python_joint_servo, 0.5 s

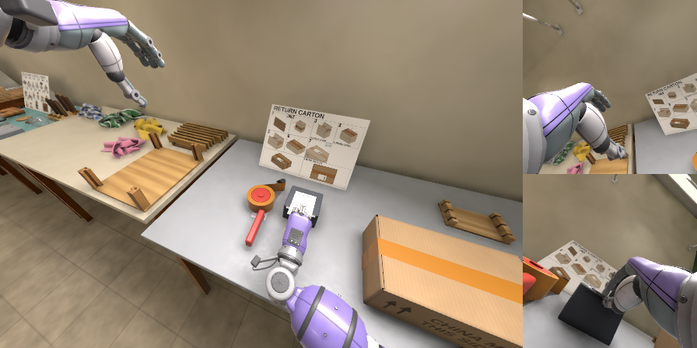R joints 37 16 -60 94 -77 -76 94, 516 -66 860, 81 -25 -53, 50 -15 85, 0, tips 15 40 123, 23 55 125, 7 55 125, -10 42 56. L joints 99 74 -37 129 62 -77 51, 494 267 1257, 50 -8 -86, -87 -1 -50, 80, tips 15 1 124, 21 -94 125, 4 -94 125, -12 -95 122. Torso joints 446. Base. Head 7 41. Camera 163 11 1339, 75 10 -66, 13 -99 0
right.servo_j([0.649, 0.281, -1.046, 1.648, -1.342, -1.321, 1.645])
right.gripper.move(0.000)
right.move_thumb(0.015, 0.040, 0.123)
right.move_index(0.023, 0.055, 0.125)
right.move_middle(0.007, 0.055, 0.125)
right.move_ring(-0.010, 0.042, 0.056)
left.servo_j([1.736, 1.294, -0.637, 2.249, 1.086, -1.343, 0.884])
left.gripper.move(0.080)
left.move_thumb(0.015, 0.001, 0.124)
left.move_index(0.021, -0.094, 0.125)
left.move_middle(0.004, -0.094, 0.125)
left.move_ring(-0.012, -0.095, 0.122)
torso.move(0.446)
base.move(0.000, 0.000, 0.000)
head.move(0.131, 0.720)

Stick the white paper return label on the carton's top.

right.servo_j([0.607, 0.294, -1.040, 1.846, -1.328, -1.359, 1.478])
right.move_thumb(0.016, 0.046, 0.122)
right.move_index(0.023, 0.052, 0.124)
right.move_middle(0.006, 0.050, 0.123)
right.move_ring(-0.010, 0.043, 0.055)
left.move_middle(0.003, -0.095, 0.125)
